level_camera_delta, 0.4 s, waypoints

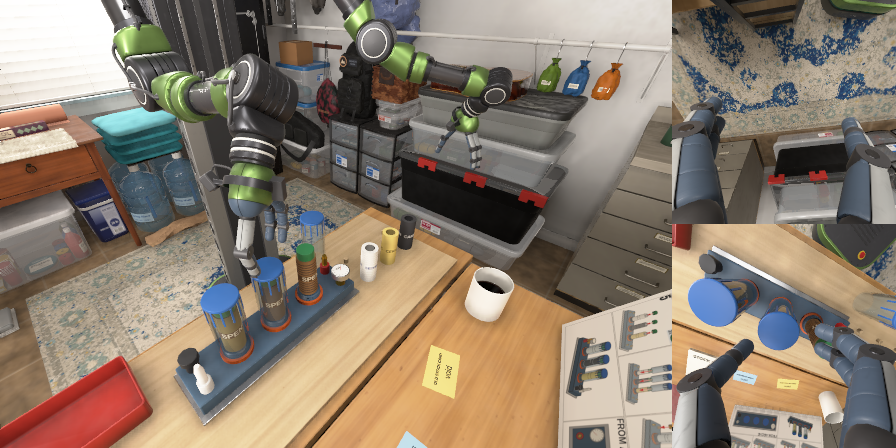R -116 325 377, 0 100 0, 22 0 97, 67, tips 0 -43 146, 12 42 146, -12 42 147. L 389 413 940, 0 100 0, -55 0 84, 126, tips 0 75 145, 12 -74 147, -12 -74 147. Base. Camera 1383, 0 59 81, 100 1 0

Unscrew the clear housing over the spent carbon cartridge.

R498503490500504500501t500500500i500500500m500500500 L500500500 B500500500
